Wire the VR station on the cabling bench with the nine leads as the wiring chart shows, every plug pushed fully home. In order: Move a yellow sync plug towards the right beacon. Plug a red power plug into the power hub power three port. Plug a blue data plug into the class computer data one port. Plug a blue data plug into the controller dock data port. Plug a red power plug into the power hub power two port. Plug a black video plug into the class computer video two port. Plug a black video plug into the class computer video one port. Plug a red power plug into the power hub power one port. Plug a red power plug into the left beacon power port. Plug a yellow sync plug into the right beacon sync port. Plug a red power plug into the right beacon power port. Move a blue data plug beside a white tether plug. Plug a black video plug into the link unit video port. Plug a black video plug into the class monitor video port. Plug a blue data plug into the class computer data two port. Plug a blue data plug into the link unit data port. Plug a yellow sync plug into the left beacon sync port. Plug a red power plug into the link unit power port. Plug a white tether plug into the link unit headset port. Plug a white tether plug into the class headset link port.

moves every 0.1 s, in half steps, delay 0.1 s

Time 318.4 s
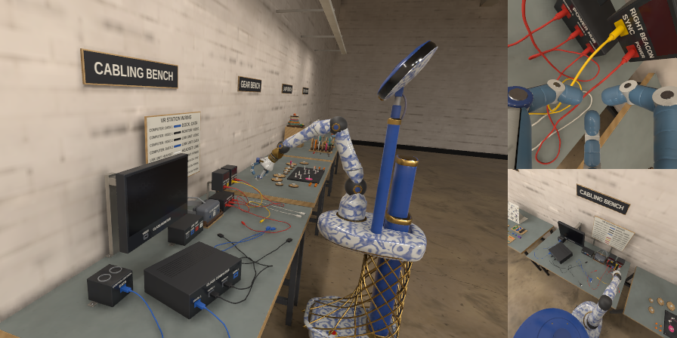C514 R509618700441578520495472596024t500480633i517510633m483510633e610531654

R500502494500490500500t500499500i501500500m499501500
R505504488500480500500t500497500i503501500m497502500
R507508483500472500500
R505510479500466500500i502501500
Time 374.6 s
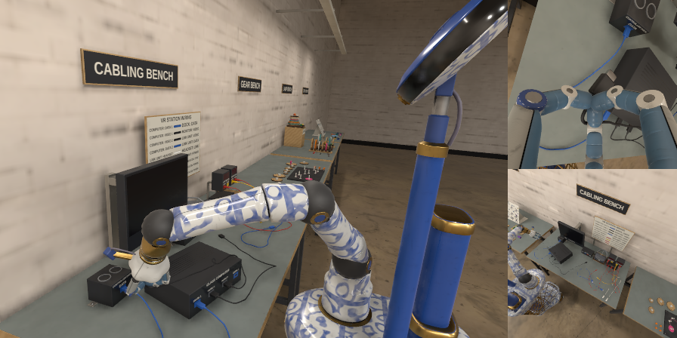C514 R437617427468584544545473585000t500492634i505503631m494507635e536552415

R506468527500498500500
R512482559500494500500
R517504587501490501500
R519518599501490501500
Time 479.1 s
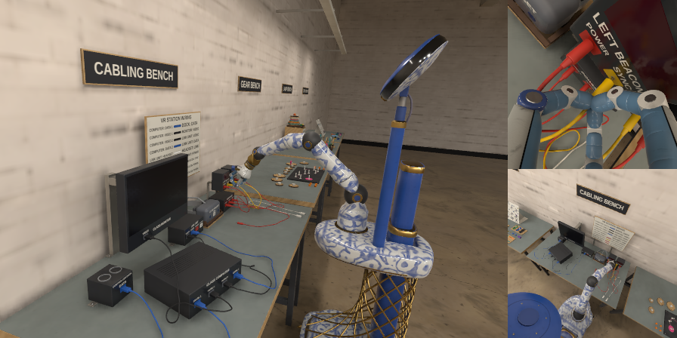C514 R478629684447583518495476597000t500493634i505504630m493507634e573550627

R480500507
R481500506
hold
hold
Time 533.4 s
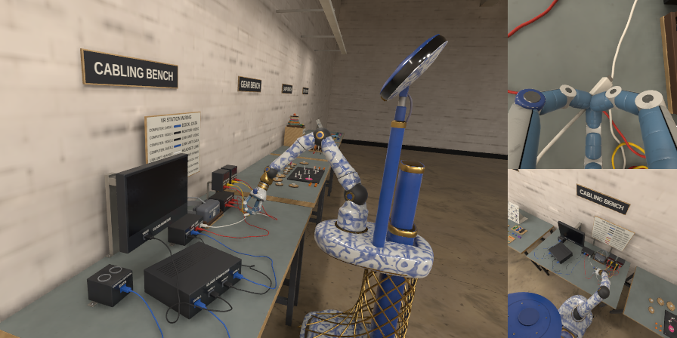C514 R501653638458584467440502580000t500491634i504503631m492506634e590547653

R448506499496538498500
R448508499497536500500
R446508500497536500500i475485470
R446508500496536501500t500524478
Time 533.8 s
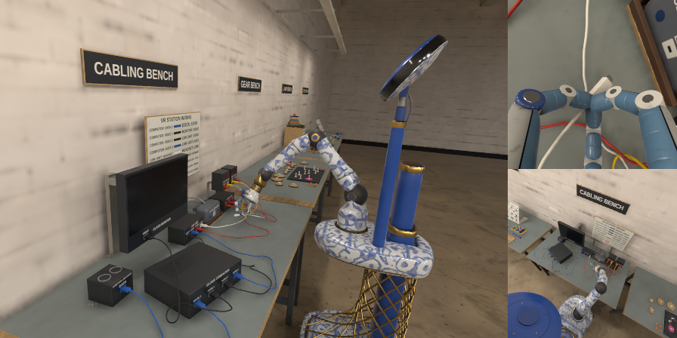C514 R489654638451584477465506593000t500491634i504503631m492506634e583549647

R446508500496536501500
R448508501499536501500
R452508503499534501500
R459508505499528501500
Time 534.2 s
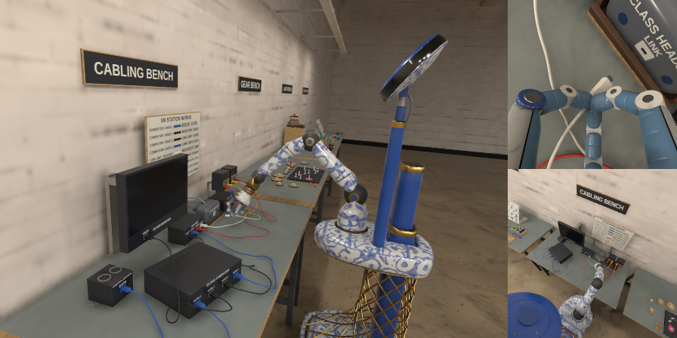C514 R477656639446583488491509599000t500492634i504503631m492506634e574552638

R467508508499518501500
R474508507499510501500
R486504505m528482465
hold
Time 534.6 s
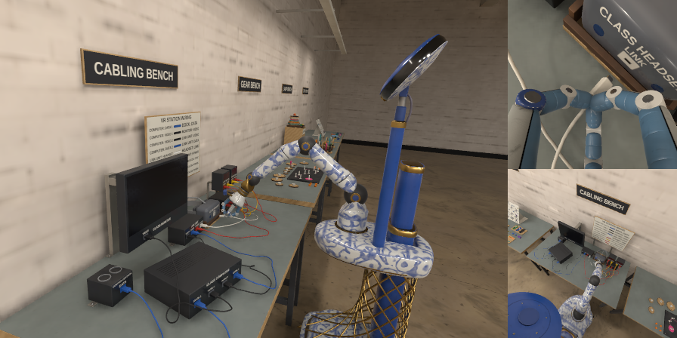C514 R470658640445583493503511599000t500492634i504503631m492506634e568556632

hold
R499500501511500501500
R497500500520498501500
R497500497523496501500
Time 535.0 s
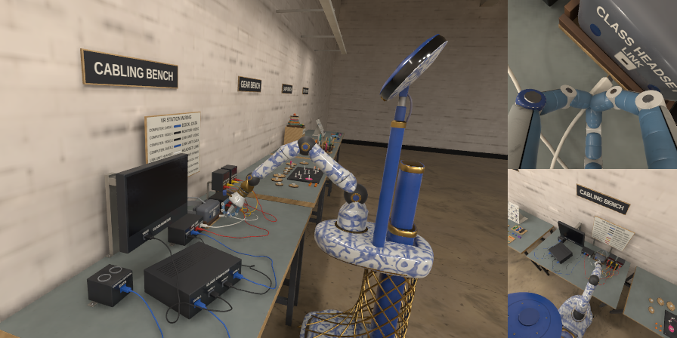C514 R470658641444583497503505600000t500492634i504503631m492506634e568556631

R497500500523496501500
R496498501523496501500
R497498500523498501500
R497500500523498501500
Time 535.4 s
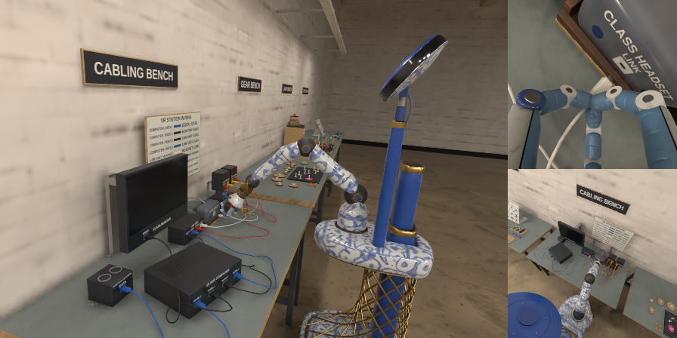C514 R469658641443582509500489599000t500492634i504503631m492506634e566556621

R497500500523496501500
R497500500523496501500
R497500500521498503500
R491500502513500502500
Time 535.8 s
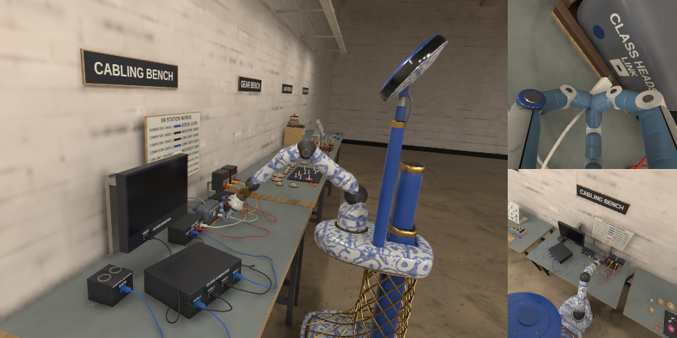C514 R468658641442579521497473596000t500491634i504503631m492506634e565557611

R487500504506500500500
hold
hold
hold
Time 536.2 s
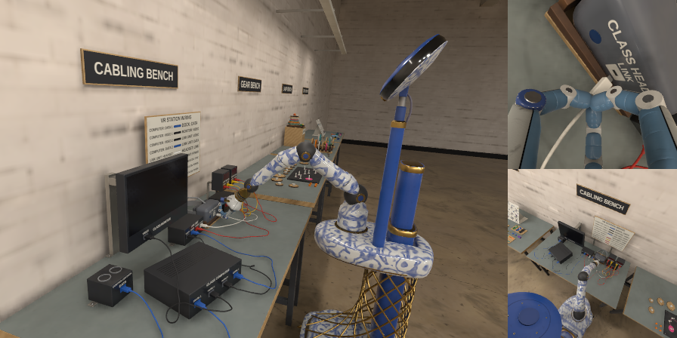C514 R467658642441577524497469595000t500491634i504503631m492506634e564559606

hold
R494500503496500501500
R490498507492502500500
R488498508
R490500504
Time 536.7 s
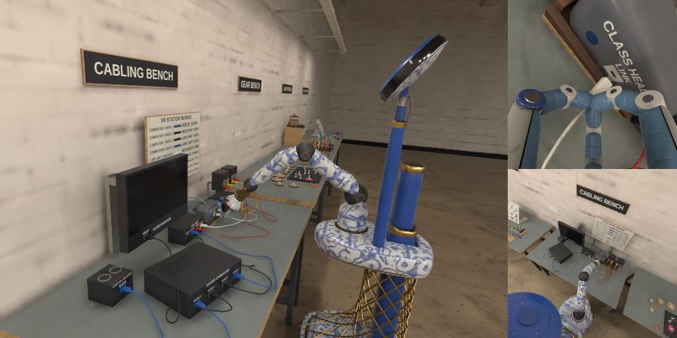C514 R465658642442578522498472596000t500491634i504503631m492506634e563559608

R490500501
R491498502
hold
hold
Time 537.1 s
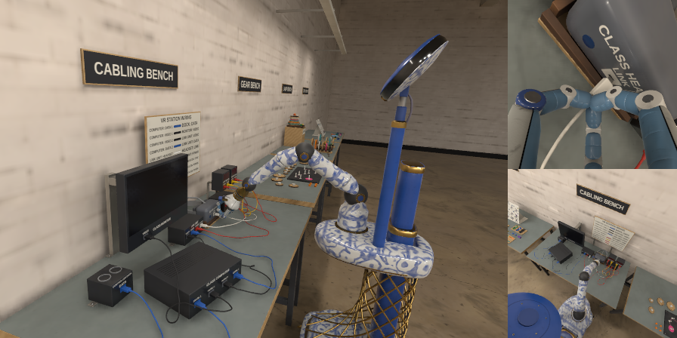C514 R464658643442579521498472596000t500491634i504503631m492506634e562560609

R500500500m529482465
R509500498
R516502497
R516502497499500499500
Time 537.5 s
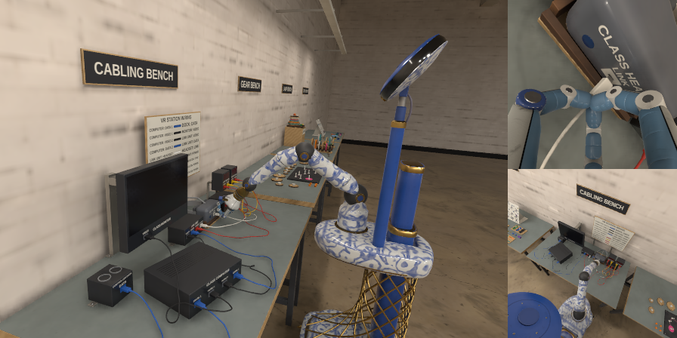C514 R465658643442578522498472596000t500492634i504503631m492506634e563560609

R506502500t500524477
R499500501
hold
hold
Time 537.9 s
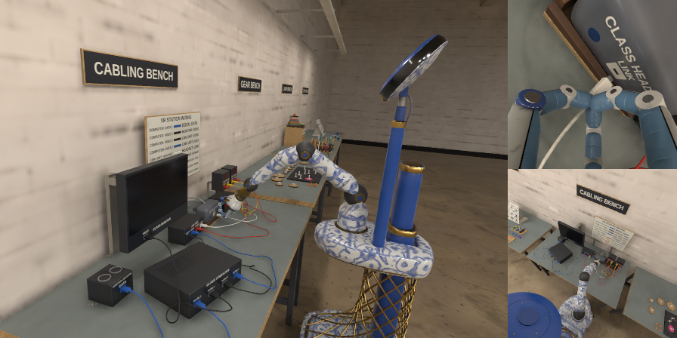C514 R466659642442579521498473596000t500491634i504503631m492506634e563559609

hold
R494500503499500501500
R488500505500498503500
R488500505500498503500
R490500504
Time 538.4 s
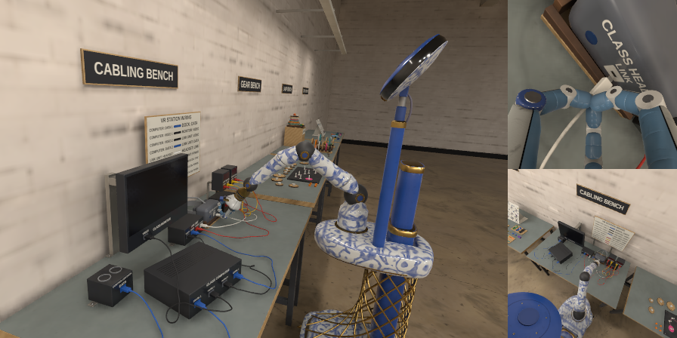C514 R465659643441578521498473596000t500491634i504503632m492506634e563559610

R491500502
R487498504
hold
hold
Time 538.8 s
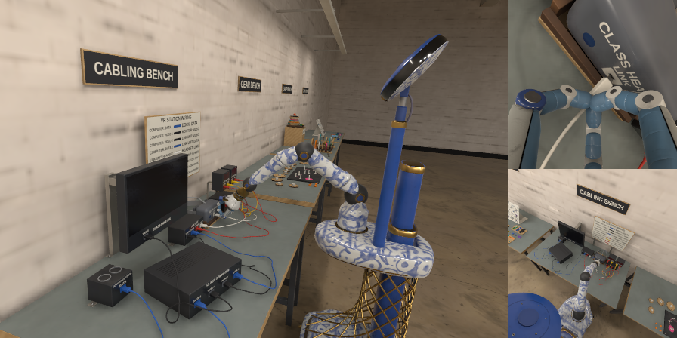C514 R464659643441578520497473596000t500491634i504503631m492506634e562560611

hold
R499500501
R509500498
R514500495501498504500
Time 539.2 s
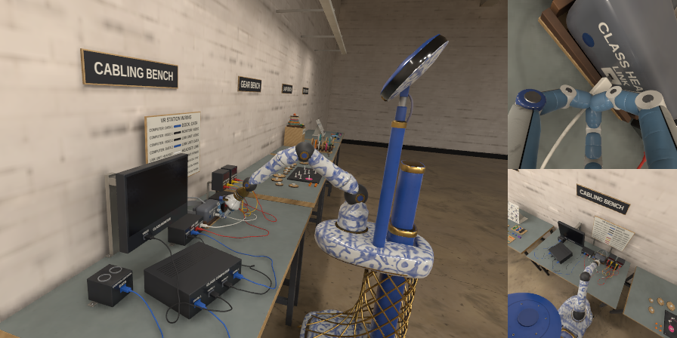C514 R465659643441578520497473596000t500491634i504503632m492506634e563559611

R516498494502496509500
R509496498
R499498499501498501500
R497500500
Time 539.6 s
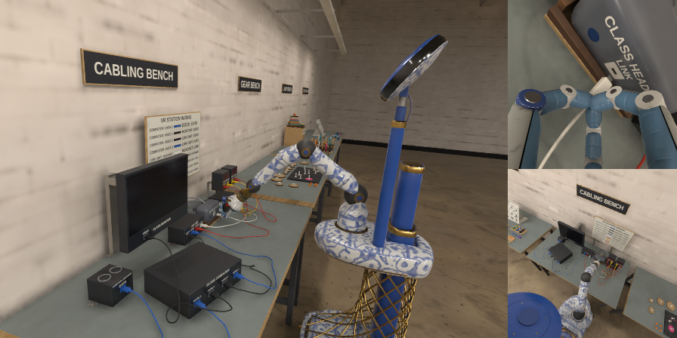C514 R467658642437575520497472596000t500491634i504503632m492506634e565557613

hold
R500500500
hold
hold
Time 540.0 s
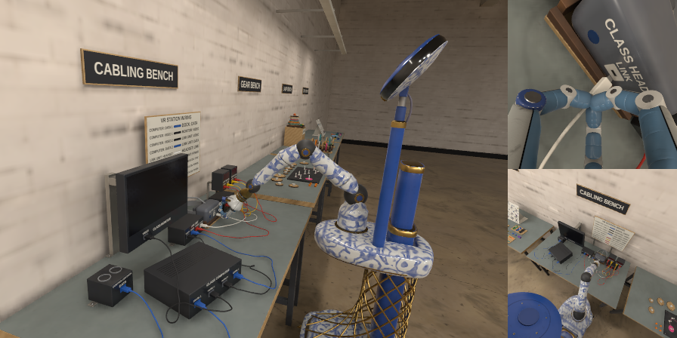C514 R466658642437575520496472596000t500491634i504503632m492506634e565557613

R496500501497500500500
R490500504494502500500
R488500505
R490500504
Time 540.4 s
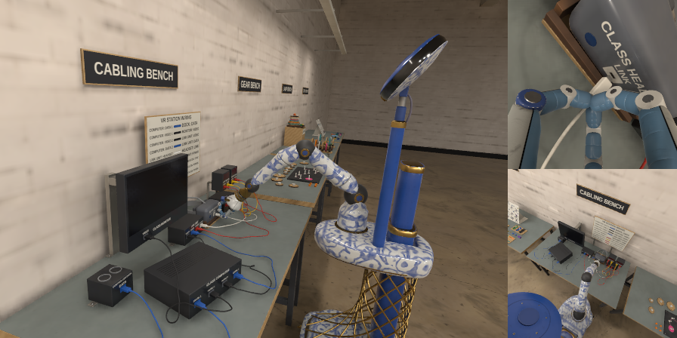C514 R465658643438576519497474596000t500491634i504503632m492506634e564558614

R491498502
R490498504
hold
hold
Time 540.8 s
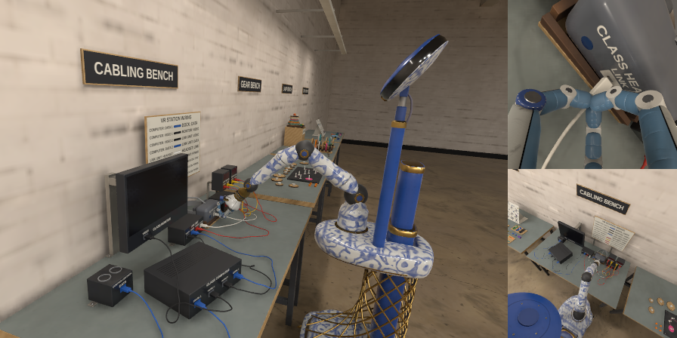C514 R464658643438576519497474597000t500491634i504503631m492506634e563559614

hold
R490500504
R488500505
R487498506
R486500505
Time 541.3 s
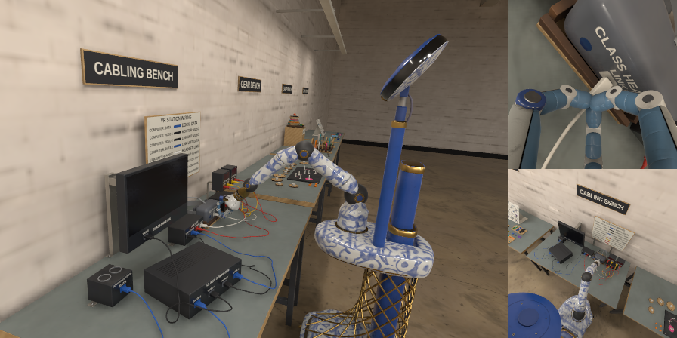C514 R463658643438576519497474597000t500491634i504503631m492506634e563559614

hold
R488500505
hold
hold
R496500501
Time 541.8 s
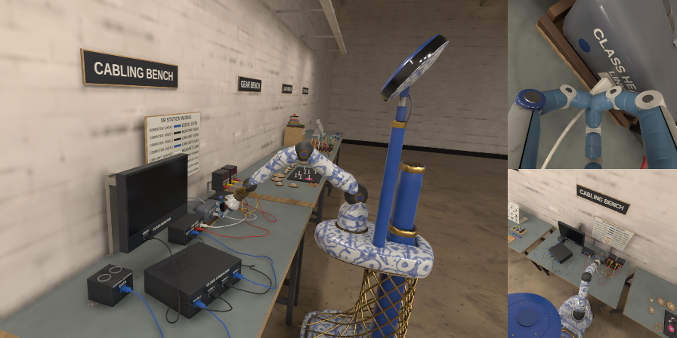C514 R463658643438576518497474597000t500491634i504503631m492506634e563560614

R501500499
R503500497
hold
hold
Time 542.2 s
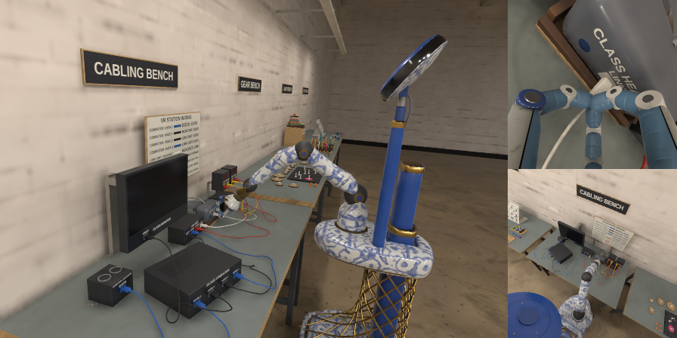C514 R463658643438576519497474597000t500492634i504503632m492506635e563559614

R499500501t500521480i477486474m526483469
R496500501t500509489i489493487m514490483
Rt500495496i506503498m497500495
R501494499t500489499i513507501m491504498
R519476494i514508503m491504500
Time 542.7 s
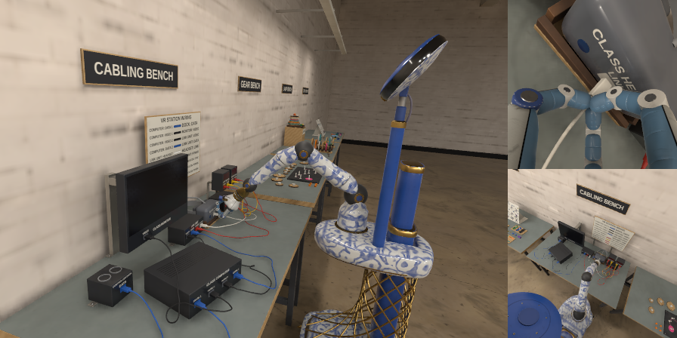C514 R462658643438576519497474597003t500489631i506503629m491506631e563560614

R536454489i509505503m492504502
R553436484m497501501
R566428478
R575426476499500499500
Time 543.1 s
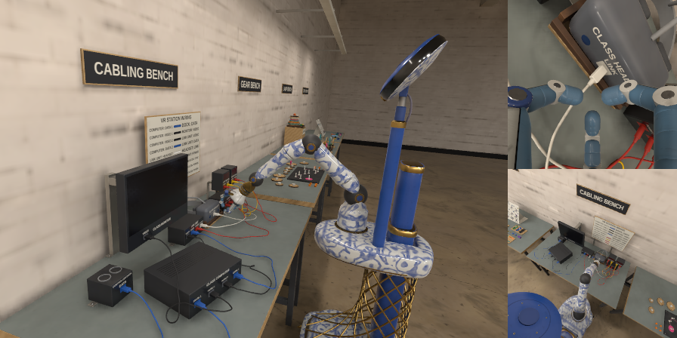C514 R474645639437576519497474596024t500480633i517510632m483510633e574547611

R579428475
R579430475
R581430473
R579430475
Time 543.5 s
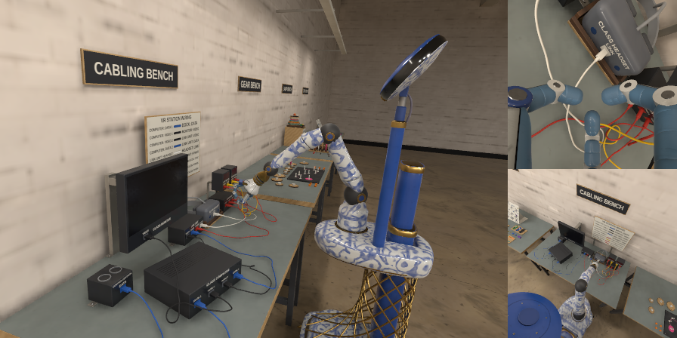C514 R489631634437576518497474597024t500480633i517510632m483510633e589537607

R576434474
R562446479
R548458484e566480508
R542464487e564484526
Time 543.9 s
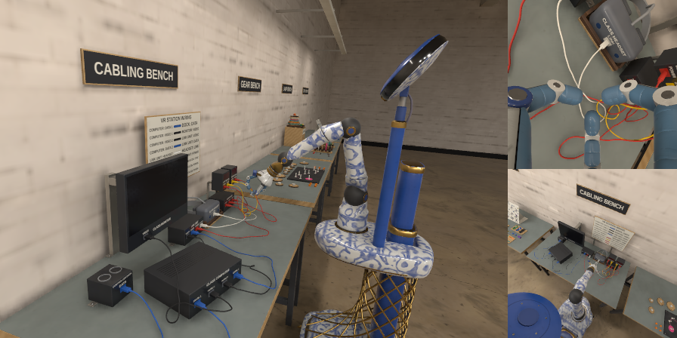C514 R504618629437576518497475597024t500480633i517510632m483510633e609529603

R543468485500500497500e561486553
R537474488e553490592
R529476493e541498606
R526472496e536506586
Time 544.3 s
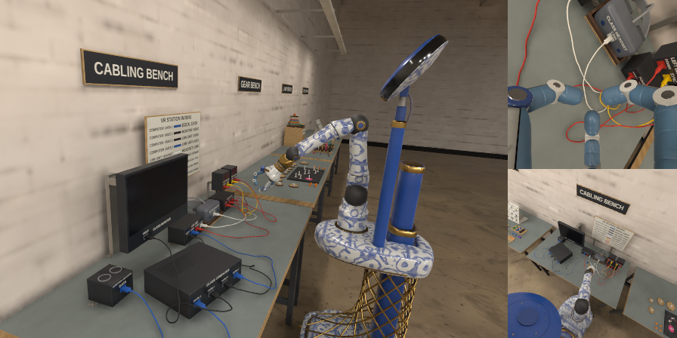C514 R513612626438576517496475597024t500480633i517510632m483510633e622526615

R527472492501502501500e535508563
R529474490
R525476491
R516486497
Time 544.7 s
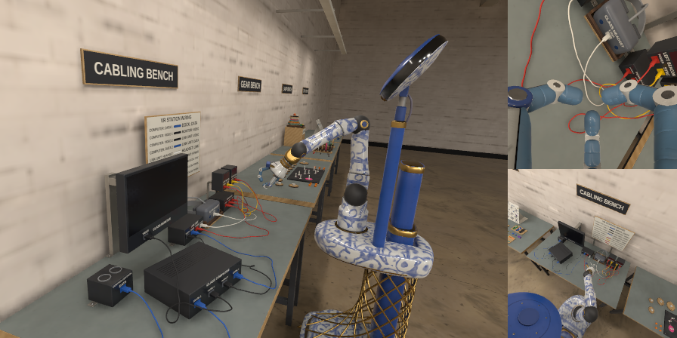C514 R518606625437576518497474597024t500480633i517510632m483510633e630527631

R506496497
hold
hold
hold
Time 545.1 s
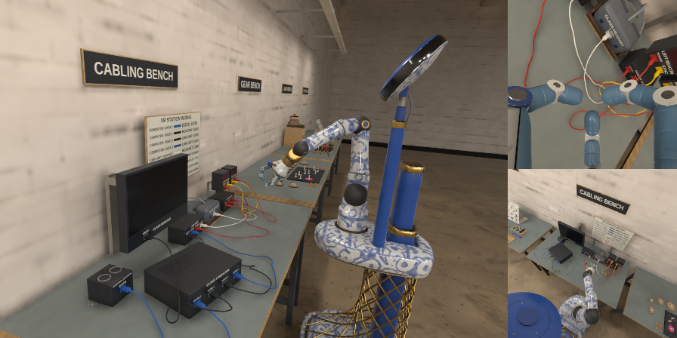C514 R520604624437576518497474597024t500480633i517510632m483510633e632528634

hold
hold
hold
hold
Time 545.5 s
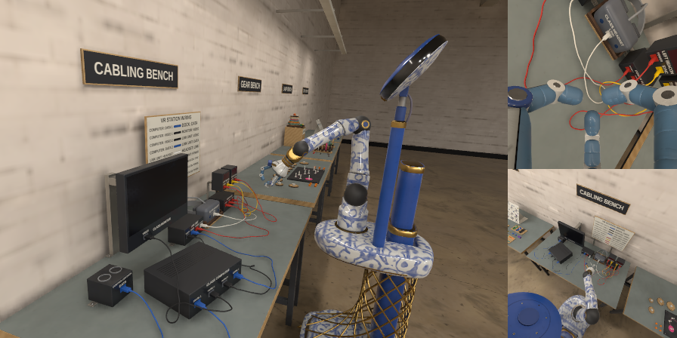C514 R520605624438576518497474597024t500480633i517510632m483510633e632528634

hold
hold
hold
hold
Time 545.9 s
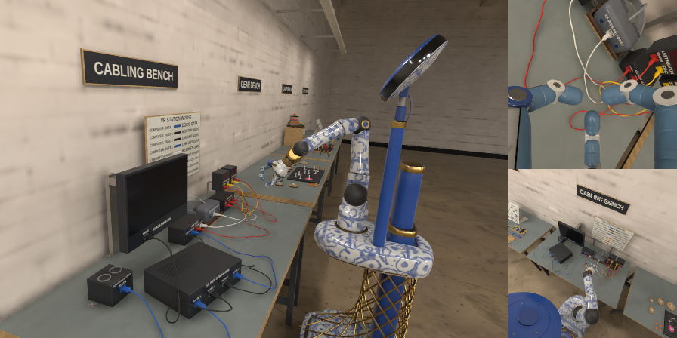C514 R520605624438576518497474597024t500480633i517510632m483510633e632528634

done
